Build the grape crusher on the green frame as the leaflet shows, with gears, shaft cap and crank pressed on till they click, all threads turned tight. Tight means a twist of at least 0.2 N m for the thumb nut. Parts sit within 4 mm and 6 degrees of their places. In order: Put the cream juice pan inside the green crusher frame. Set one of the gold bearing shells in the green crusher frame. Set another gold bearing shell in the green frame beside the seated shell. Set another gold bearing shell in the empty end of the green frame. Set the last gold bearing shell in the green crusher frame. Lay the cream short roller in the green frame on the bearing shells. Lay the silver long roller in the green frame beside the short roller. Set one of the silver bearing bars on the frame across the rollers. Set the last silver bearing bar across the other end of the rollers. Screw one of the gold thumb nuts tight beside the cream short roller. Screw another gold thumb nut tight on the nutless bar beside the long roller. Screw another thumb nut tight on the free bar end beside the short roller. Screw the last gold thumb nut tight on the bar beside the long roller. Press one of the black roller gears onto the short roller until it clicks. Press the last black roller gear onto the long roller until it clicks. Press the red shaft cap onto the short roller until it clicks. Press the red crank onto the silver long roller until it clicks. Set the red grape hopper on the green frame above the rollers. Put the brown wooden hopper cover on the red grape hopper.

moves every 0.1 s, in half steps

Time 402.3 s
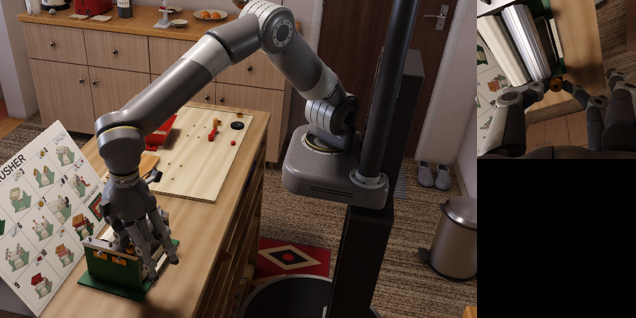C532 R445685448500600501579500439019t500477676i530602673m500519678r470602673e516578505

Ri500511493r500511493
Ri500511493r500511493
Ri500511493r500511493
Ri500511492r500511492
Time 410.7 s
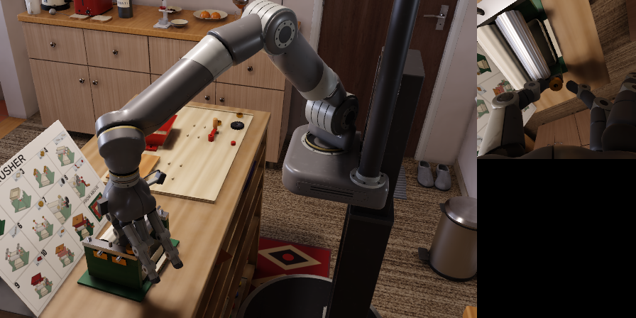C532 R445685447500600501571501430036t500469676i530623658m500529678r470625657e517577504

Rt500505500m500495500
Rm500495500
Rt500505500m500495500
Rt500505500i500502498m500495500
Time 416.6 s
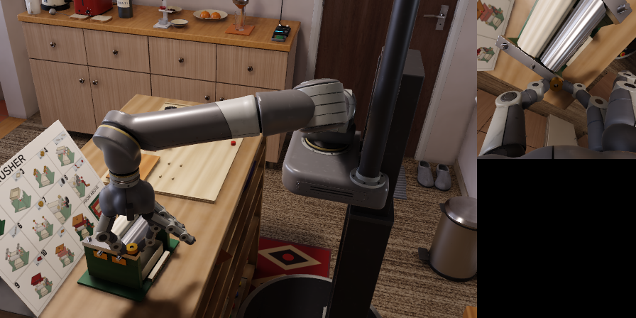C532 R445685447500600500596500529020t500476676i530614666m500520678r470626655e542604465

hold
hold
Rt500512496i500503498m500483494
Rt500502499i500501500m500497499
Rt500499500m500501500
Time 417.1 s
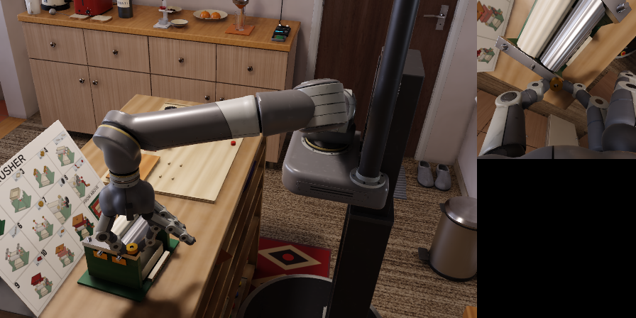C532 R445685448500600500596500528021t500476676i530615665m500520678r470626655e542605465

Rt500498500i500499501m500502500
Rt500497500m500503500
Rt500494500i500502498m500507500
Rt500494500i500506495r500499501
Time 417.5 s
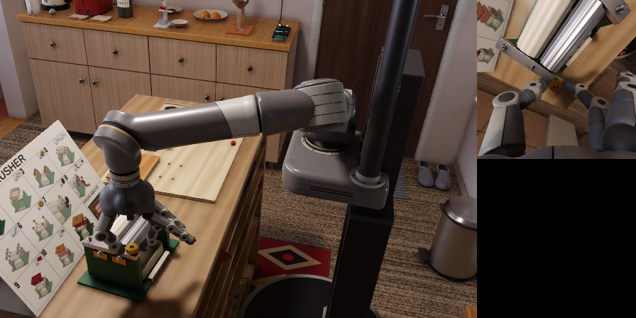C532 R445685448500600500596500528032t500470676i530614666m500526678r470626656e542604465

Rt500497500i500508493
Ri500508493
hold
Ri500503497
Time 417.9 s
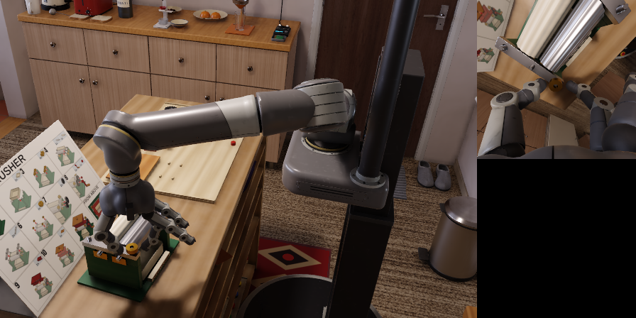C532 R445685448500600500596500528037t500468676i530623659m500529678r470625656e542604465

R500498500i500502498
R500498500500490500500
R499496502500462500500
R499496502500434500500e493476517
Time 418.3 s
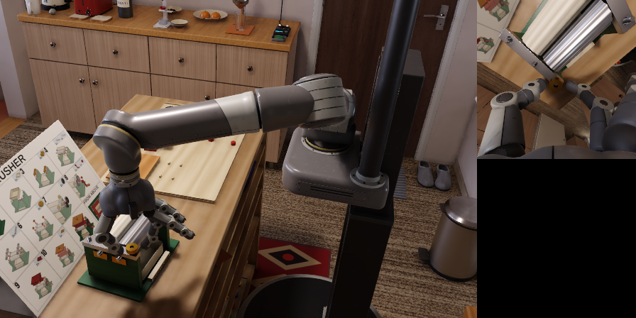C532 R445685448500600500591500541037t500468676i530624657m500529678r470625656e542603466

R499496502500410500500
R499496502500394500500
R499496502500388500500
R499498502500388500500
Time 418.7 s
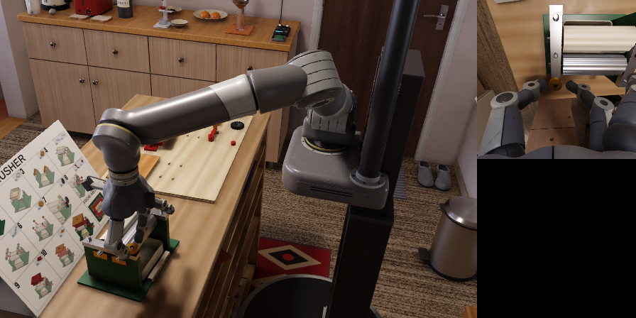C532 R445684448500600500536500593037t500468676i530624657m500529678r470625656e538594472

R500500500500390500500
R498500499500390500500e485472529
R498498499500388500500
R500498500500388500500
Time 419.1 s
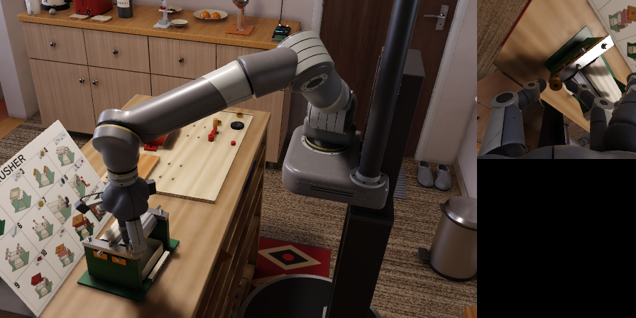C532 R445684448500600500443500582037t500468676i530624657m500529678r470625656e534587479

R500500500500390500500
R500500500500390500500
R500498500500390500500e483484529
R500498500500390500500
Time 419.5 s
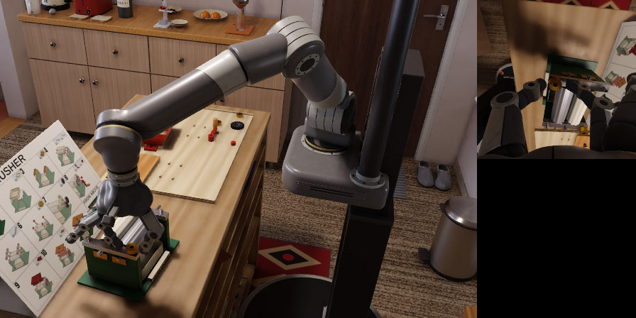C532 R444684448500600500402500520037t500468676i530624657m500529678r470625656e529582487

R501500498500392500500
R501500498500394500500
R500500500500394500500
R500498500500394500500e482494522
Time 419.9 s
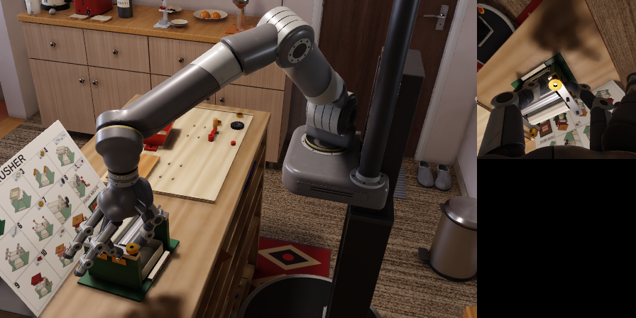C532 R445684447499600500426500433037t500468676i530624657m500529678r470625656e525579494

R500498500501396498500
R503500499501394498500
R500500500500394500500
R502500501500394500500
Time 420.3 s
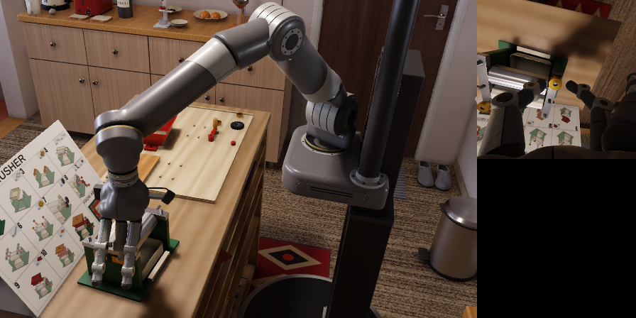C532 R445684447500600500500500400037t500468676i530624657m500529678r470625656e521578499

R502500501500396500500e486496520
R502502501500396500500
R503504499500408500500
R500506500500426500500
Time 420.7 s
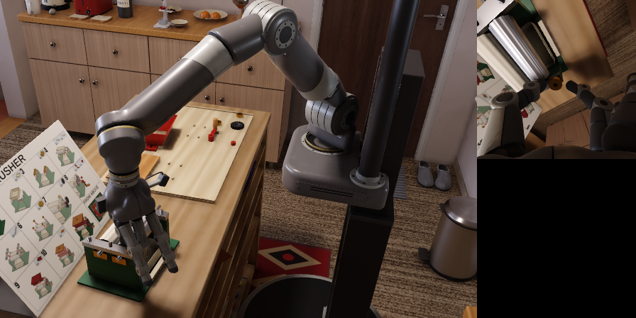C532 R445685447499600500568500426037t500468676i530624657m500529678r470625656e517577504

R500504500500456500500
R502504501500484500500
hold
hold
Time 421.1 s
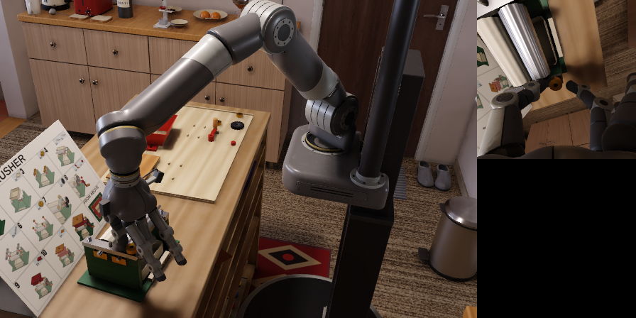C532 R445685447499600500577501437037t500469676i530624657m500529678r470625656e516577505

Rt500502500m500498500
Rt500504500m500495500
Rt500504500
Rt500504500m500495500
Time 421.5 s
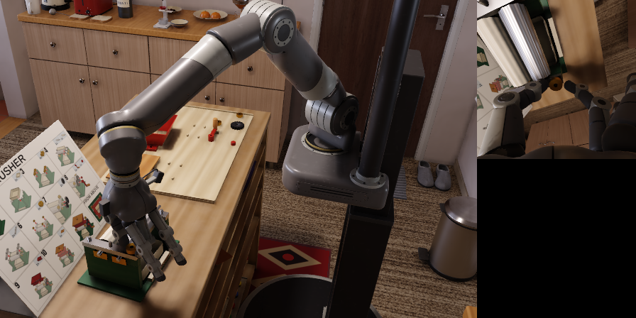C532 R445685447499600500577501437029t500472675i530624657m500524678r470625656e516577505

Rt500504500m500495500
Rt500504500m500495500
Rt500499500m500495500
R502500501t500501500m500498499
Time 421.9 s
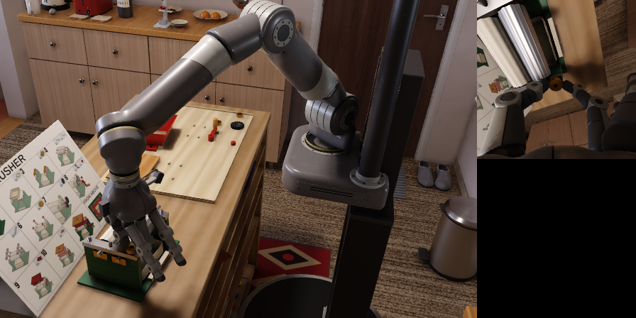C532 R445685447499600500577501436023t500474676i530624657m500521678r470625656e516577505

Rt500508497i500497503m500487495r500495504
Rt500516494i500494505m500478490r500493506
R499500502t500519493i500493506m500473488r500493506
Ri500492506r500492506
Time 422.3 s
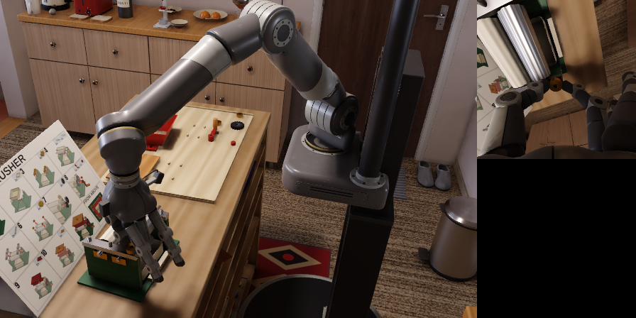C532 R445685447499600500577500436019t500476675i530618662m500519677r470618662e516577505

Ri500492506r500492506
Ri500492506r500492506
Ri500492505r500492505
Ri500492505r500492505
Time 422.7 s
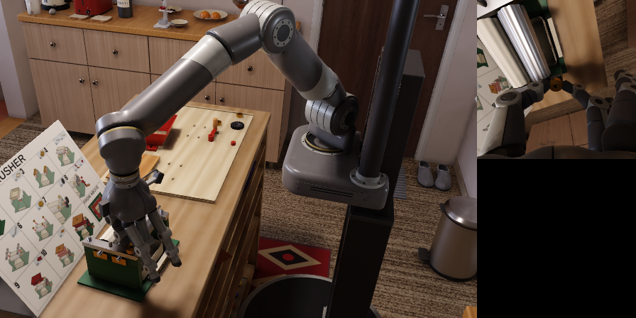C532 R445685447499600500577500436019t500476675i530609669m500519677r470608669e516577505

Ri500492505r500492505
Ri500492505r500492505
Ri500491504r500492504
hold
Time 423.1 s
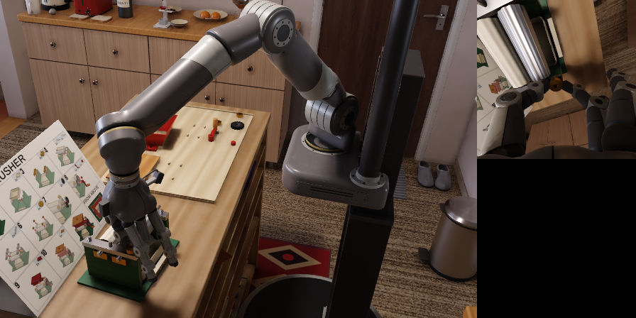C532 R445685447499600500577500436019t500476675i530600674m500519677r470600674e516577505

Ri500495502
Rr500497501
hold
Ri500505498r500506497
Ri500512494r500512494
Rr500511494
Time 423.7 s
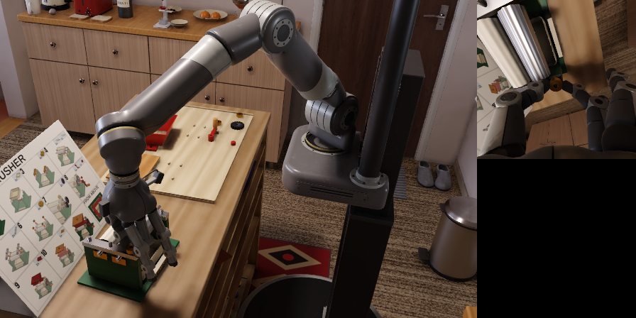C532 R445685447499600500577500436019t500476675i530600674m500519677r470601673e516577505

Ri500511493r500511493
Ri500511493r500511493
Ri500511493r500511493
Ri500511492r500510492
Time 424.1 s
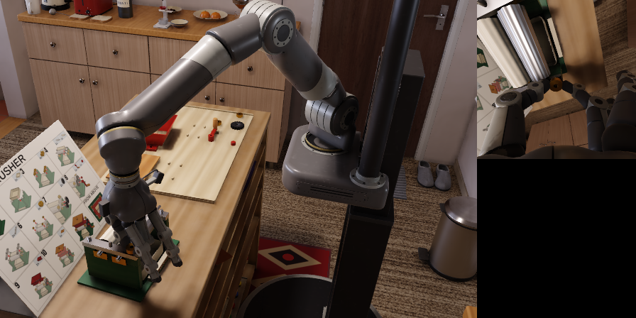C532 R445685447499600500577500436019t500476675i530613666m500519677r470613666e516577505

Ri500510492r500510492
hold
hold
hold
hold
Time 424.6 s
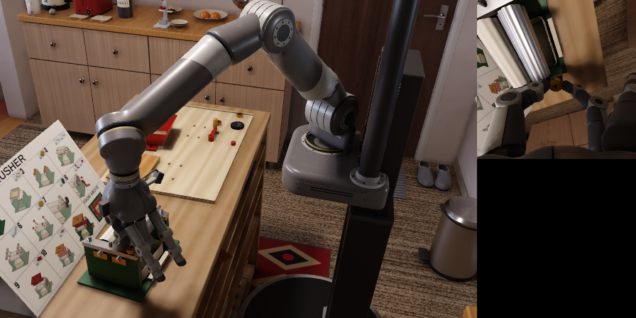C532 R445685447499600500577500436019t500476675i530624657m500519677r470625656e516577505

hold
R500498500500528500500
R500498500500560500500
R500498500500584500500e516502477
